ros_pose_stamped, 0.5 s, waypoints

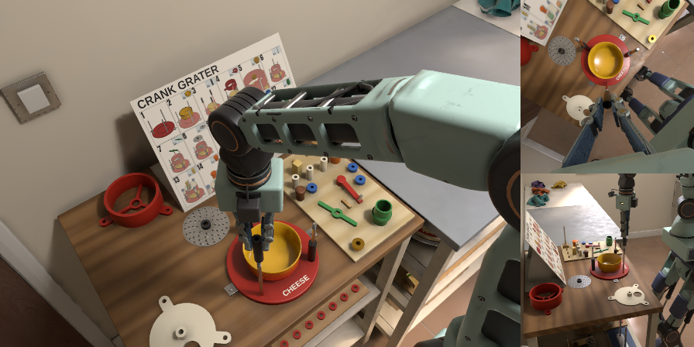R 388 66 238, 0 0 -100, -64 -77 0, 17. Base. Camera 48 268 889, 54 -35 -77, -59 -81 -5
pose: {position: {x: 0.3879, y: 0.0661, z: 0.2376}, orientation: {x: 0.941, y: -0.339, z: -0.001, w: 0.001}}
gripper: {position: 0.0168}
base: {forward: 0.0000, left: 0.0000, turn_left: 0.000}

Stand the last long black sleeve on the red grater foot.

pose: {position: {x: 0.3877, y: 0.0667, z: 0.1383}, orientation: {x: 0.941, y: -0.338, z: 0.006, w: -0.004}}
gripper: {position: 0.0123}
base: {forward: 0.0000, left: -0.0001, turn_left: 0.000}
